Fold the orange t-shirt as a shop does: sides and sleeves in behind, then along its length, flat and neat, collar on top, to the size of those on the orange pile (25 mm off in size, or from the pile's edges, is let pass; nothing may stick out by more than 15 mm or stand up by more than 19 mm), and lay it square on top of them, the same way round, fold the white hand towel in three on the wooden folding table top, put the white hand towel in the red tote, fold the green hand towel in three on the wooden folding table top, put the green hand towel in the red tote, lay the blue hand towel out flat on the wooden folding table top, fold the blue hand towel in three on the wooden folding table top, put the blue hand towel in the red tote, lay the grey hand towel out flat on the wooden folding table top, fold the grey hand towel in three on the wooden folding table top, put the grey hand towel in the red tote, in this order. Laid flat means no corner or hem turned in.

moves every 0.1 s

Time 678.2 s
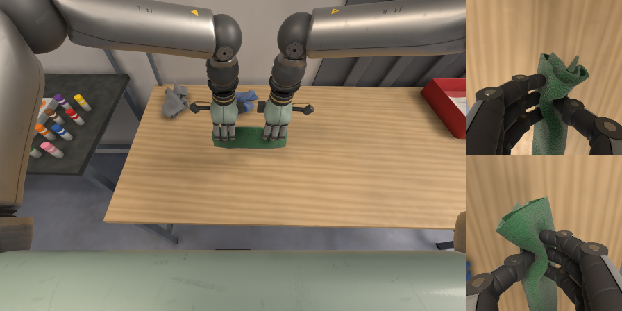C558 R532622348500600500497500400010t500481644i523504646m500508646r477502647e595526312 L494622349499600500503500600012t500519644i523492646m500489646r477495647e435525319 E500557

B514435500
B514434500
B515432499
B515431499
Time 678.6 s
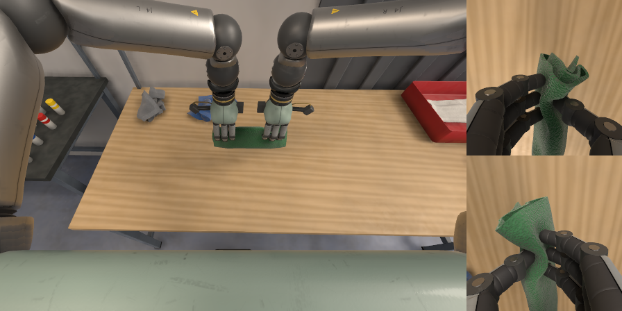C558 R532622348500600500497500400010t500481644i523504646m500508646r477503647e591526312 L494622349499600500503500600012t500519644i523492646m500489646r477495647e432525319 E500557

B515429499
B515428500
B516428500
B516427499
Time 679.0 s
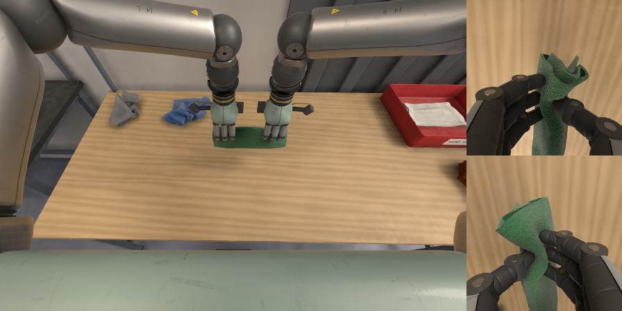C558 R532622348500600500497500400010t500481644i523504646m500508646r477502647e591526312 L494622349499600500503500600012t500519644i523492646m500489646r477495647e432525319 E500557

B516427499
B516427499
B516426500
B516426500
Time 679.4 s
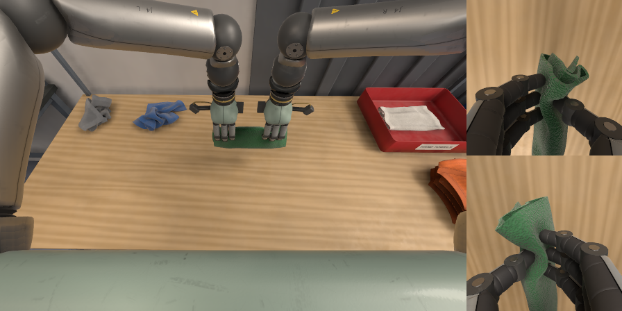C558 R532622348500600500497500400010t500481644i523504646m500508646r477502647e595526313 L494622349499600500503500600012t500519644i523492646m500489646r477495647e435525319 E500557

B516425499
B516426499
B516427499
B516427499
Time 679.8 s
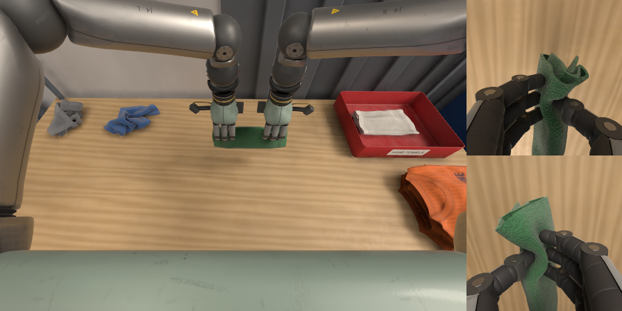C558 R532622348500600500497500400010t500481644i523504646m500508646r477502647e591526312 L494622349499600500503500600012t500519644i523492646m500489646r477495647e431525319 E500557

B515428499
B515428500
B515429500
B515430500
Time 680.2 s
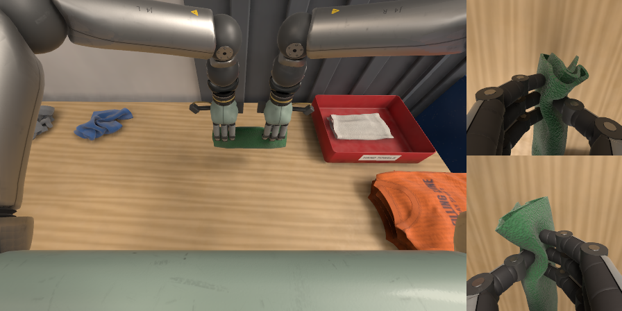C558 R532622348500600500497500400010t500481644i523504646m500508646r477502647e591526312 L494622349499600500503500600012t500519644i523492646m500489646r477495647e432525319 E500557

B515432499
B515433499
B514435499
B513437500
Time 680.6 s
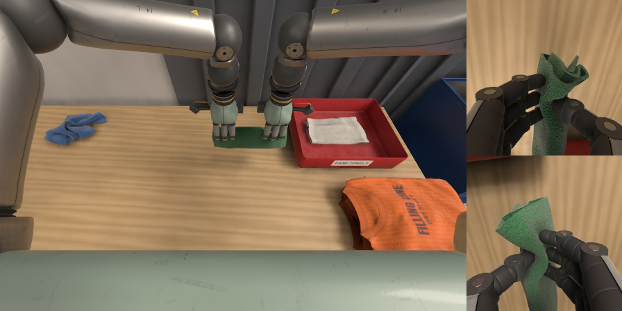C558 R532622348500600500497500400010t500481644i523504646m500508646r477502647e591526312 L494622349499600500503500600012t500519644i523492646m500489646r477495647e431525318 E500557

B513439500
B513441500
B512443499
L499500499 B512447499
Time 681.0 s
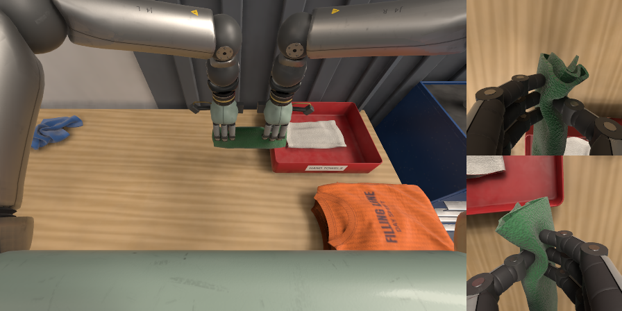C558 R532622348500600500497500400010t500481644i523504646m500508646r477502647e591526312 L494622349499600500503500600012t500519644i523492646m500489646r477495647e431525318 E500557

B511449499
B511451500
B510453500
B510456500
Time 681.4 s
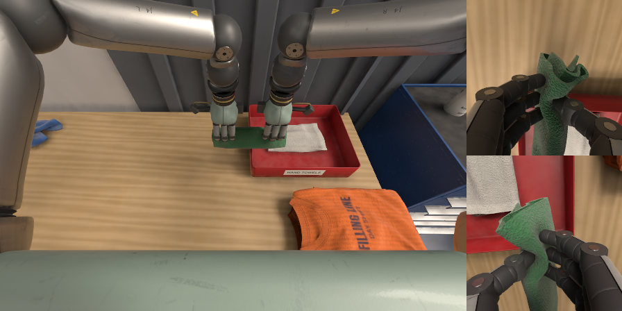C558 R532622348500600500497500400010t500481644i523504646m500508646r477502647e591526312 L494622349499600500503500600012t500519644i523492646m500489646r477495647e431525318 E500557

B509459500
B508462499
B507465499
B507469500
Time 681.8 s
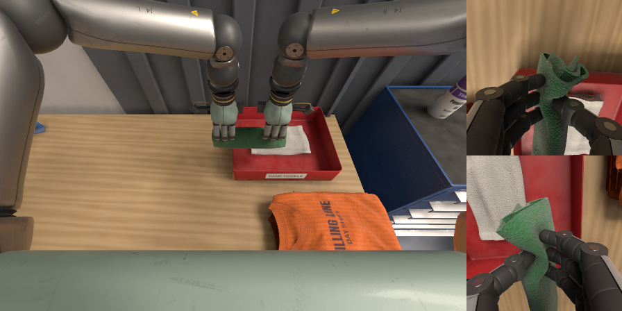C558 R532622348500600500497500400010t500481644i523504646m500508646r477502647e591526312 L493622349499600500503500600012t500519644i523492646m500489646r477495647e431525318 E500557

B506472500
B505475500
B505478500
B504482500
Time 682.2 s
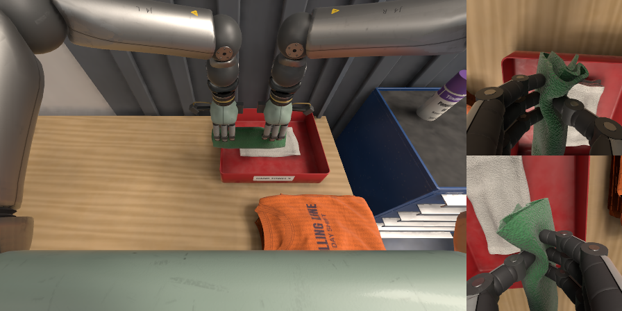C558 R532622348500600500497500400010t500481644i523504646m500508646r477502647e591526312 L493622349499600500503500600012t500519644i523492646m500489646r477495647e431525318 E500557

B503485500
B502489500
B502492500
B501495500
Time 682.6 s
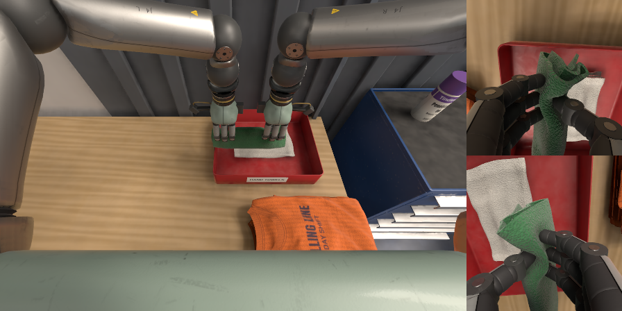C558 R532622348500600500497500400010t500481644i523504646m500508646r477503647e591526312 L493622349499600500503500600012t500519644i523492646m500489646r477495647e431525318 E500557

hold
hold
hold
R504501500501500500500 L504501500501500500500
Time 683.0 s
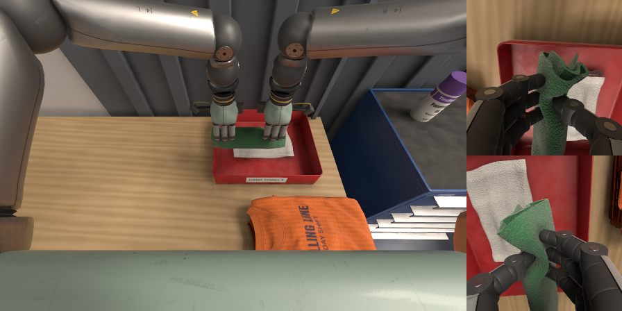C558 R532622348500600500497500400010t500481644i523504646m500508646r477502647e591526312 L494622349499600500503500600012t500519644i523492646m500489646r477495647e431525318 E500557

R510504501503500500500 L509504501503500500500
R514507502504499500500 L514506501504499500500
R516507503505499500500 L516507501505499500500
R517507503505500500500 L517508502506499499500
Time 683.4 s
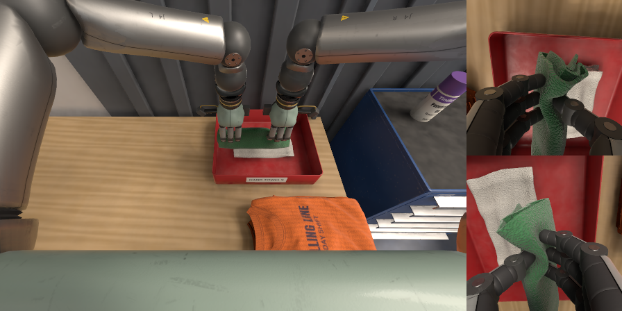C558 R537625349500600505498505400010t500481644i523504646m500508646r477502646e596527310 L499625350499600505502495600012t500519644i523492646m500489646r477495647e436527319 E500557

R517508503506500500500 L517509502506499499500
R517509503506499500500 L517508502505500500500
R518509503506499499500 L517508502506499500500
R517509504506499500500 L516509502506499499500
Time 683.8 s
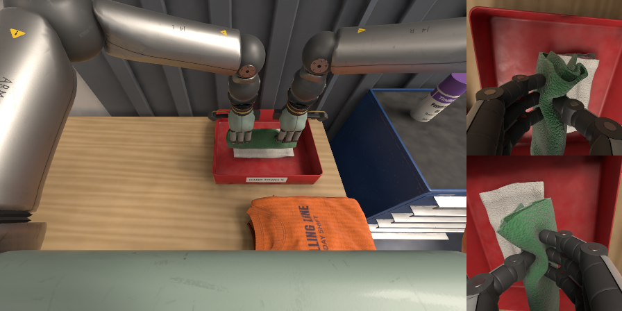C558 R545629351500599514499514401010t500481644i523503645m500508646r477502646e603529307 L507629352500599513501487599012t500519644i523492646m500489646r477495647e443529320 E500557

R515510503505499500500 L514511502506499499500
R512512503505500500500 L511512502505500500500
R508514503505500500500 L508514502505500500500
R504516502505500500500 L504516502505500500500r500507497
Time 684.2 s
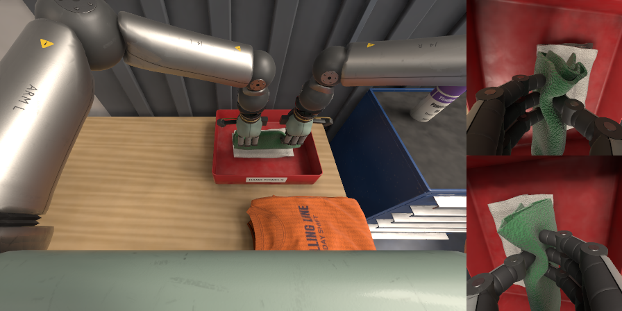C558 R550634353500598520499520402010t500481644i523503645m500508646r477502646e608533305 L512634353500598520501480598012t500519644i523493646m500489646r477495646e448533321 E500557

R502518502504500499500e500508502 L501519502504500500500
R500519502504500500500 L499519502504500499500
R499519502504500500500 L498519502504500499500
R500518504504500500500 L499518504504499500500
